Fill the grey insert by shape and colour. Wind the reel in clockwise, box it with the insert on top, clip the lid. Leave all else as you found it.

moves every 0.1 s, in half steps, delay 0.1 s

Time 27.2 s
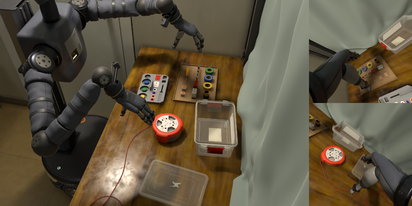C545 R476724454500600500598500481096t515488623i521606624m504606625r487607622l472604602e397720418 L529711544500600500402500519096t515512623i521394624m504394625r487393622l472396602e480700617

hold
R500496500 L500496500
R500486500e500488500 L500486500e500488500
R500474500e500472500 L500474500e500474500
R499462501e500462500 L499462501e500462500
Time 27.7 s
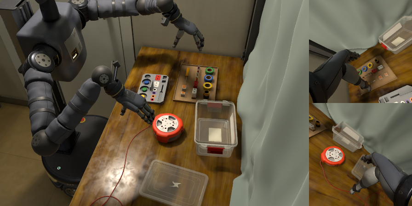C545 R476722453500600500598500481096t515488623i521606624m504606625r487607622l472604602e397719418 L530709544500600500402500519096t515512623i521394624m504394625r487393622l472396602e480698617

R499454501e503458500 L499454501e500456500
R500450500e504458501 L500450500e500454497
R500454500e503458500 L500454500e500456497
R500460500e500460500 L500460500e500460500
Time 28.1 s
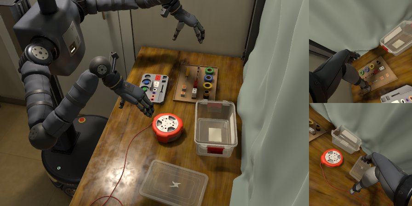C545 R476712453500600500598500481096t515488623i521606624m504606625r487607622l472604602e398710418 L529699544500600500402500519096t515512623i521394624m504394625r487393622l472396602e480689617

R500462500e500462500 L500462500e500462500
R499460501e500462500 L500460500e500462500
R499462501e500462500 L500462500e500462500
R500464500e499462499 L500464500e500464500
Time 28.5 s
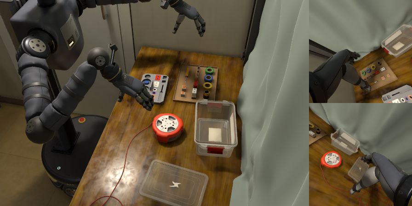C545 R476703454500600500598500481096t515488623i521606624m504606625r487607622l472604602e398701418 L529690544500600500402500519096t515512623i521394624m504394625r487393622l472396602e480680616

R500466500e500464500 L499466501e500466500
R500464500e500466500 L499464501e500464500
R500464500e501464501 L500464500e500464500
R500464500e500464500 L500464500e500464500
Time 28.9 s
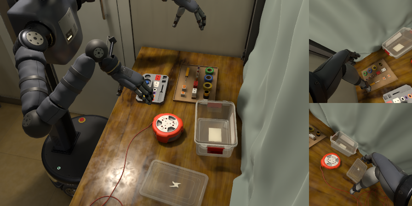C545 R476695453500600500598500481096t515488623i521606624m504606625r487607622l472604602e398693418 L529682544500600500402500519096t515512623i521394624m504394625r487393622l472396602e480672617

R500464500e500464500 L499464499e500464500
R500464500e500464500 L500464500e500464500
R500464500e500464500 L500466500e500466500
R499470501e497466500 L500472500e499470501
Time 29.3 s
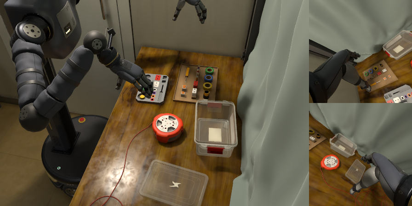C545 R476688453500600500598500481096t515488623i521606624m504606625r487607622l472604602e398685418 L529674544500600500402500519096t515512623i521394624m504394625r487393622l472396602e480664616

R499482501e492472500 L500482500e499476504
R500494500
hold
hold
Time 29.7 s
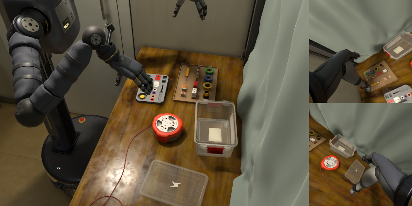C545 R476684454500600500598500481096t515488623i521606624m504606625r487607622l472604602e397679418 L529671544500600500402500519096t515512623i521394624m504394625r487393622l472396602e480659617

hold
hold
B500500499
B500500494
B499500485
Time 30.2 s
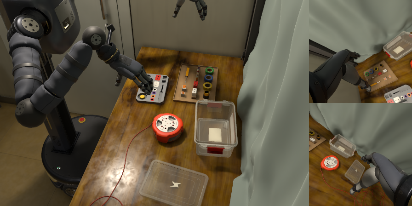C545 R476684453500600500598500481096t515488623i521606624m504606625r487607622l472604602e397680418 L529671544500600500402500519096t515512623i521394624m504394625r487393622l472396602e480660617

B498500475
R497500497 L497498497 B498500466
L496498496 B498500458
R497500497 B497500451
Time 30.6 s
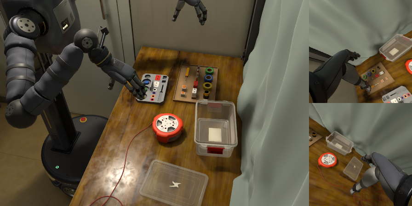C545 R468684447500600500597500474096t515488623i521606624m504606625r487607622l472604602e387680417 L528671534500600500403500526096t515512623i521394624m504394625r487393622l472396602e484659609

B496500445
B496500438
R497498500 L499498499 B496500433
B495500428
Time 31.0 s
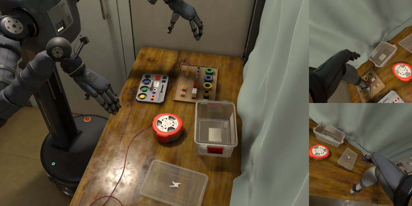C545 R448685432500600500591500459096t515488623i521606624m504606625r487607622l472604602e362680416 L521671508500600500409500541096t515512623i521394624m504394625r487393622l472396602e490659590

B495500424
L497498500 B495500421
B495500420
B495500419
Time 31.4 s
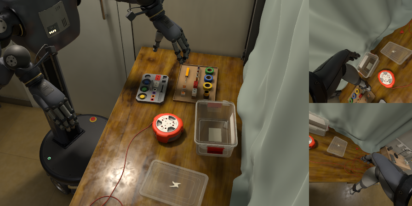C545 R416684418500600500579500439096t515488623i521606624m504606625r487607622l472604602e329680423 L504671475500600500421500561096t515512623i521394624m504394625r487393622l472396602e493659562

B495500418
B495500419
B495500422
B495500425
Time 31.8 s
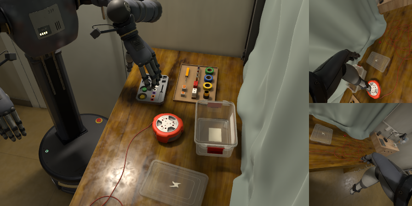C545 R379684412500600500562500421096t515488623i521606624m504606625r487607622l472604602e296680437 L479671445500600500438500579096t515512623i521394624m504394625r487393622l472396602e489659532

B495500429
B496500434
B496500440
B496500446
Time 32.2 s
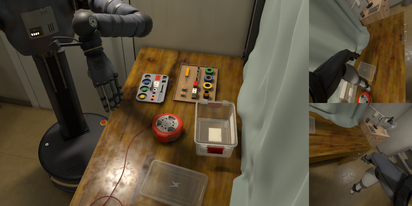C545 R346684414500600500543500410096t515488623i521606624m504606625r487607622l472604602e271680457 L451671425500600500457500590096t515512623i521394624m504394625r487393622l472396602e480659508

L503500503 B497500454
B498500462
B498500470
R504500498 B498500479
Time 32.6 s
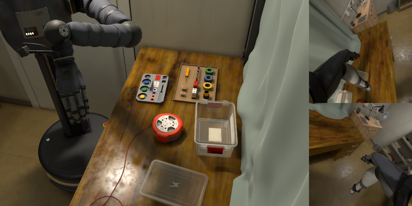C545 R325684420500600500530500405096t515488623i521606624m504606625r487607622l472604602e257680473 L430671415500600500470500595096t515512623i521394624m504394625r487393622l472396602e471659493

L503500500 B499500488
R504498501 L504500501 B501500496
B508500500
B519500501
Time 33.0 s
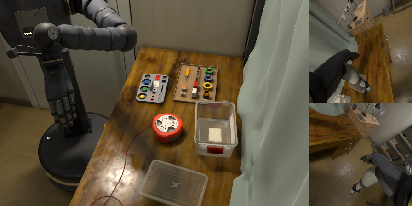C545 R319684422500600500525500403096t515488623i521606624m504606625r487607622l472604602e253680477 L424671413500600500475500597096t515512623i521394624m504394625r487393622l472396602e468659488

B531500501
B541500502
B550500502
B557500502
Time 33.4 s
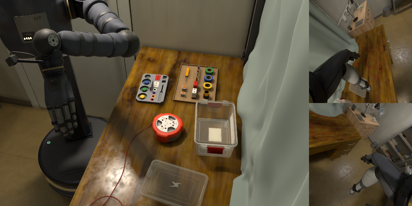C545 R322684410500600500525500403096t515488623i521606624m504606625r487607622l472604602e256680466 L427671401500600500475500597096t515512623i521394624m504394625r487393622l472396602e471659476

B561500501
B563500500
B563500500
B561500500
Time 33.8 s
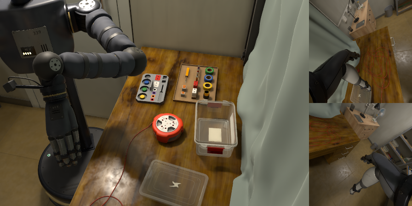C545 R329684384500600500525500403096t515488623i521606624m504606625r487607622l472604602e263680440 L434671376500600500475500597096t515512623i521394624m504394625r487393622l472396602e478659451

B556500500
B549500500
R499498504 B540500500
B530500500
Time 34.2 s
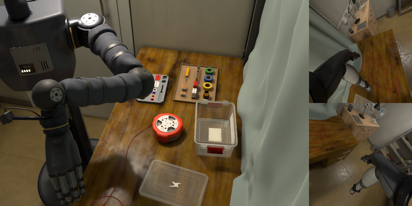C545 R336685360500600500525500403096t515488623i521606624m504606625r487607622l472604602e269680416 L440672351500600500475500597096t515512623i521394624m504394625r487393622l472396602e484659427

B519500500
hold
B501500504
B499500512
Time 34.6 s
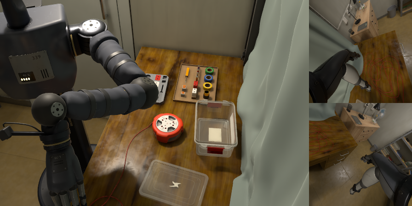C545 R338685350500600500526500403096t515488623i521606624m504606625r487607622l472604602e272680407 L443672342500600500474500597096t515512623i521394624m504394625r487393622l472396602e487659419

B499500522
L506502497 B500500530
R506500497 L507502498 B500500538
B500500546
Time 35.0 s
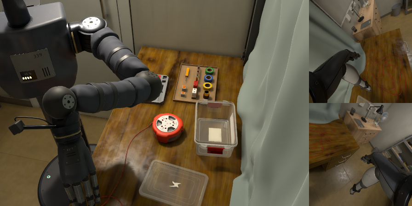C545 R346684349500600500531500405096t515488623i521606624m504606625r487607622l472604602e277680401 L451671347500600500469500595096t515512623i521394624m504394625r487393622l472396602e491659425

R503498503 B500500554
L502498504 B500500560
B500500566
B500500570
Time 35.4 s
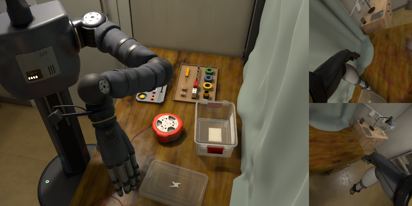C545 R370684345500600500546500411096t515488623i521606624m504606625r487607622l472604602e293680385 L474671360500600500454500589096t515512623i521394624m504394625r487393622l472396602e500659444

B500500574
R501500501 L500500503 B500500577
B500500580
B500500581
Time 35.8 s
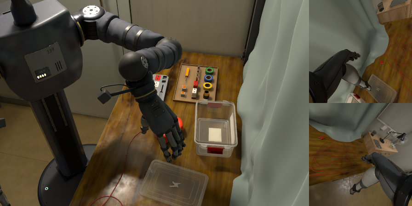C545 R402684346500600500565500424096t515488623i521606624m504606625r487607622l472604602e319680368 L501671384500600500435500576096t515512623i521394624m504394625r487393622l472396602e507660472

B500500582
B500500581
B500500579
B501500576
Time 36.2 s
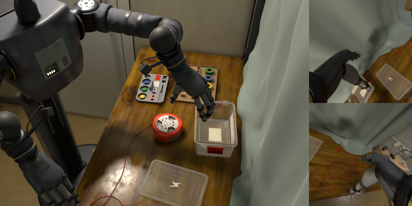C545 R438685356500600500582500442096t515488623i521606624m504606625r487607622l472604602e351680356 L523671417500600500418500558096t515512623i521394624m504394625r487393622l472396602e508660503

B501500572
B500500568
B500500563
B500500557
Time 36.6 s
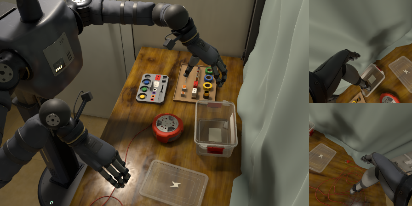C545 R466685371500600500592500462096t515488623i521606624m504606625r487607622l472604602e382680352 L536671450500600500408500538096t515512623i521394624m504394625r487393622l472396602e502660531

R497498500 B500500550
B500500542
R497500497 L500500497 B500500534
B500500526
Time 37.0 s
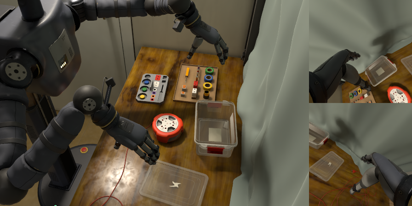C545 R483684386500600500597500477096t515488623i521606624m504606625r487607622l472604602e403680354 L540671475500600500403500523096t515512623i521394624m504394625r487393622l472396602e494660549

L498498496 B500500518
R497500497 L498498496 B500500509
hold
hold
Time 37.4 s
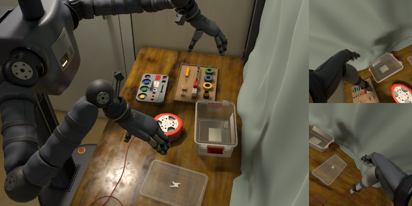C545 R489684392500600500598500482096t515488623i521606624m504606625r487607622l472604602e411680355 L541671484500600500402500517096t515512623i521394624m504394625r487393622l472396602e491660555

hold
hold
hold
hold
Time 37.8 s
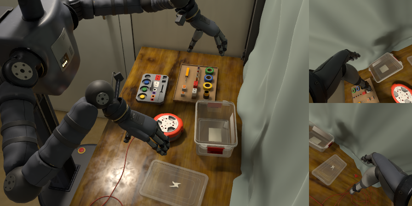C545 R489684392500600500598500482096t515488623i521606624m504606625r487607622l472604602e410680355 L541671483500600500402500518096t515512623i521394624m504394625r487393622l472396602e491659555

Li499500500m500508500r500502501
Li497500500m500530494r500525500l501510505
Li495500500m501553474r501555484l504540505
Li495500500m502551453r502560458l507562484
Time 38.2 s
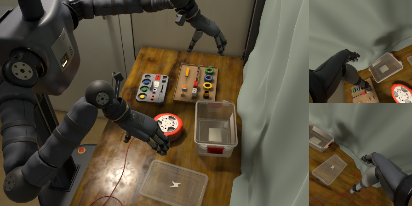C545 R489684391500600500598500482096t515488623i521606624m504606625r487607622l472604602e410680355 L541671483500600500402500518093t515512623i519394624m504415623r488409623l472401605e491659555

Lm502530457r502538446l506552457
Lr501513462l503525456
Lr501501484l500503473
Lm500501498r501500496l500500493
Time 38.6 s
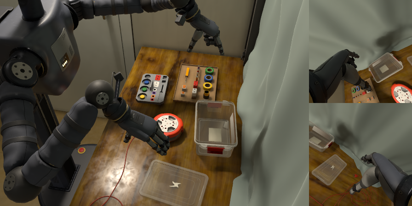C545 R489684392500600500598500482096t515488623i521606624m504606625r487607622l472604602e410680355 L541671483500600500402500518072t515512623i515395624m506456576r490460569l479462566e491659555

Ll501500498
Lr500500499l501500498
Lt500498500i500504501l500499497
L499510513t500490502i500516502l500499498
L497526530t500487501i500517501
L497544551t500485501i500513501
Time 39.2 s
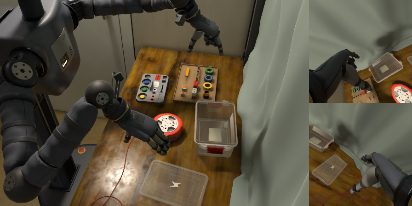C545 R489684391500600500598500482096t515488623i521606624m504606625r487607622l472604602e410680355 L541672484500600500402500518065t515509624i515401625m506457574r490460566l479461560e491660556

L496558567499500499500t500489500i500511500
L495568574t500489500i500512500
L494570578t500488500i500510500
L494570578t500489500i500512500
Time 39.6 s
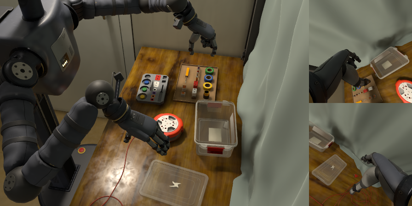C545 R489684392500600500598500482096t515488623i521606624m504606625r487607622l472604602e410680355 L540684497501600499402501518040t515493625i515419626m506457574r490460566l479461560e486669570

L494572578501498499500t500490500i500505500
L494572578t500491500i500506500e449524578
L494570578t500501499i500504499
L496570580499500499500t501488497i502518496m500500498r500500498l500500499
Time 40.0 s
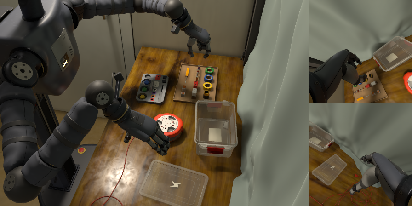C545 R489684391500600500598500482096t515488623i521606624m504606625r487607622l472604602e410680355 L539700514502600500401502517023t515480625i515428626m506457574r490460566l479461560e476676586

L496570580t500496500i500502500m500499500r499500500l501500500
L494572578t501486498i501510498m500500499r500500499l500500499
L494572578t499502501i498492501m500500501
L494570578t499503501i499495501r500500501l500500501
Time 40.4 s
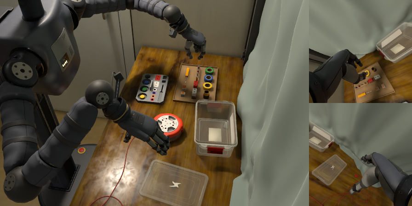C545 R489684392500600500598500482096t515488623i521606624m504606625r487607622l472604602e410680355 L538715532503600499401503517011t516472624i516437625m506456574r490460566l479461559e464680600

L494570578500498497500r500500501l500500501
L494570578
L494570578i500499500
L496572580
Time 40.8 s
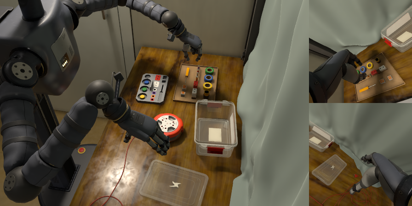C545 R489684392500600500598500482096t515488623i521606624m504606625r487607622l472604602e410680355 L537731549504600499401504516015t515475624i515432625m506457574r490460566l478461560e452680609

L496572580
L494572578500500497500
L494572575
L496570564e490500505
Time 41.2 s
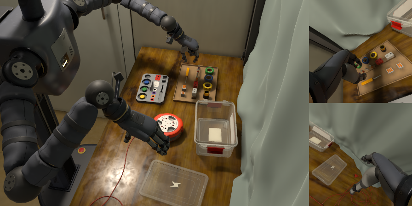C545 R489684392500600500598500482096t515488623i521606624m504606625r487607622l472604602e410680355 L536747566504600499401504516016t515475625i515432625m506457574r490460566l478461560e444679614

L497568548
L499556528
L498544511
L500524503
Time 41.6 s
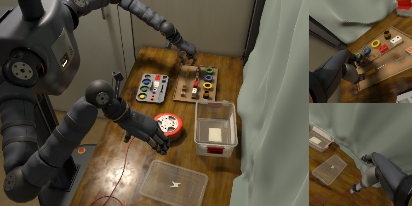C545 R489684392500600500598500482096t515488623i521606624m504606625r487607622l472604602e410680355 L535761577505600499401505516016t515475625i515432625m506457574r490460566l478461560e443680614

hold
hold
hold
hold
L500514500
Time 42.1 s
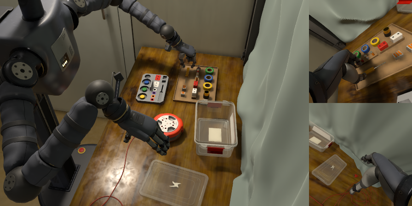C545 R489684392500600500598500482096t515488623i521606624m504606625r487607622l472604602e410680355 L535765578505600499401505516016t515475625i515432625m506457574r490460566l478461560e444682613

L499528501
L499536501
L500538500
L500534500
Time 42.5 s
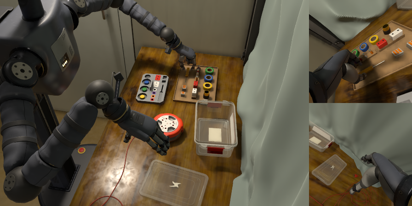C545 R489684392500600500598500482096t515488623i521606624m504606625r487607622l472604602e410680355 L535770578505600499401505516016t515475625i515432625m506457574r490460566l478461560e444685612

L500522500
L500510500
hold
hold
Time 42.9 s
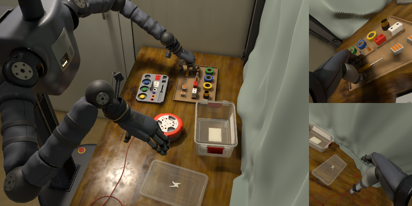C545 R489684392500600500598500482096t515488623i521606624m504606625r487607622l472604602e410680355 L535775578505600499401505516016t515475625i515432625m506457574r490460566l478461560e445688610

L500500500t501495500i500504500
Lt500494500
Lt500494500i500505500
Lt500495500i500505500
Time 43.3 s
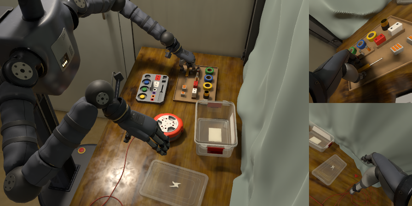C545 R489684392500600500598500482096t515488623i521606624m504606625r487607622l472604602e410680355 L535775578505600499401505516010t515471625i515435625m506457574r490460566l478461560e445688610

Lt500495500i500505500
Lt500495500i500505500
Lt500495500i501505500
Lt500497499i500503499
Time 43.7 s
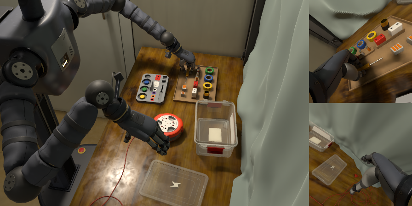C545 R489684392500600500598500482096t515488623i521606624m504606625r487607622l472604602e410680355 L535775578505600499401505516003t515467625i515440626m506457574r490460566l478461560e445688610

Lt501491497i502508497m500500498r500500498l501500498
Lt501486495i502514495m500500497r500500497l501500497
Lt502484494i503515494m500500497
Lt501484494i502516494m500500497r500500497l501500497
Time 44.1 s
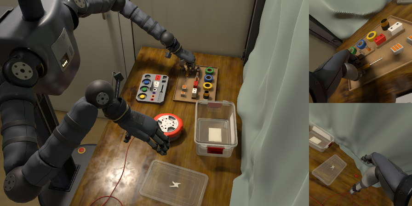C545 R489684392500600500598500482096t515488623i521606624m504606625r487607622l472604602e410680355 L535775578505600499401505516001t515465624i516441625m506457572r490460564l479461558e445688610

Lm500500497r500500497
Lm500500497l501500498
Lt502484495m500500497r500500497l500500498
L500496500
